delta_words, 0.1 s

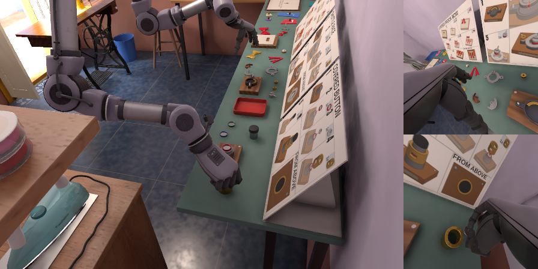R 6 644 533, 0 100 0, 79 0 -62, 0, tips 15 38 108, 21 50 109, 5 43 65, -12 41 57, -27 38 53. L 140 563 1225, 0 100 0, -79 0 -62, 96, tips 15 12 123, 26 -105 124, 5 -106 125, -16 -106 122, -40 -102 103. Base. Camera 696, -6 65 76, 100 10 0

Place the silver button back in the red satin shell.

R right 5 up 7 away 56 ccw 1 open 1t501506497i499494496m500501498r500500500l500501498 L away 1 B500500500
